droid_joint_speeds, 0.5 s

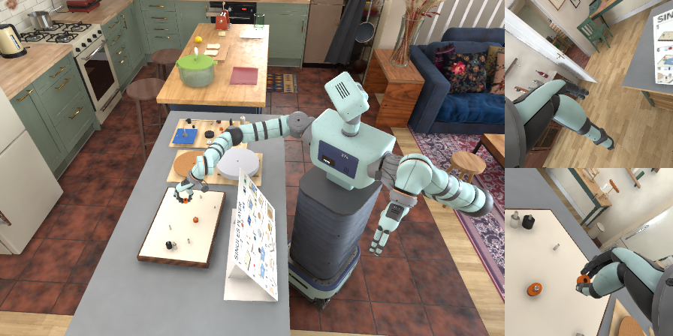R joints 73 58 -44 76 78 -109 103, 657 -371 126, 0 0 -100, 73 -68 0, 16, tips 13 25 105, 20 52 105, 5 55 105. L joints 114 89 -62 99 129 -118 87, 500 331 390, 0 0 -100, -98 -20 1, 81, tips 13 10 103, 18 -89 104, 3 -90 105. Torso joints 211. Base. Camera 1094 407 1089, -54 -50 -68, -68 73 1

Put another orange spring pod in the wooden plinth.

[-0.01, 0.01, 0.01, 0.02, 0.01, -0.01, 0.01, 0.99, 0.000, 0.000, 0.000, 0.000, 0.000, 0.000, 0.000, 0.000, 0.000, 0.01, 0.01, 0.00, 0.02, 0.01, -0.01, 0.02, 0.00, 0.000, 0.000, 0.000, 0.000, 0.000, 0.000, 0.000, 0.000, 0.000, 0.000, 0.093, 0.010, 0.342]
